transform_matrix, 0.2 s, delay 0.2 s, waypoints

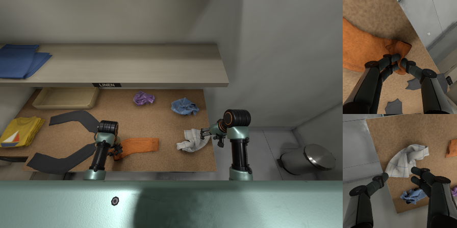R 381 -201 972, 9 17 -98, 9 98 18, 49, tips 0 -34 146, 12 32 146, -12 32 146. L 327 335 860, -22 21 -95, -68 66 30, 0, tips 0 10 146, 12 -7 146, -12 -5 147. Base. Head 0 58. Camera 121 1 1618, 53 0 -85, 0 -100 0
right matrix: -0.992 0.094 0.085 0.381 0.107 0.979 0.172 -0.201 -0.067 0.180 -0.981 0.972; gripper: 0.049; thumb: 0.000 -0.034 0.146; index: 0.012 0.032 0.146; middle: -0.012 0.032 0.146
left matrix: -0.696 -0.685 -0.216 0.327 -0.718 0.663 0.211 0.335 -0.001 0.302 -0.953 0.860; gripper: 0.000; thumb: 0.000 0.010 0.146; index: 0.012 -0.007 0.146; middle: -0.012 -0.005 0.147
base: 0.000 0.000 0.000
head: 0.001 1.012

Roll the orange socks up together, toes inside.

right matrix: -0.992 0.094 0.085 0.381 0.107 0.979 0.173 -0.200 -0.067 0.181 -0.981 0.972; middle: -0.012 0.033 0.146
left matrix: -0.696 -0.645 -0.314 0.332 -0.718 0.625 0.308 0.330 -0.003 0.440 -0.898 0.864; thumb: 0.000 -0.016 0.131; index: 0.012 0.013 0.136; middle: -0.012 0.016 0.136
head: 0.000 1.011
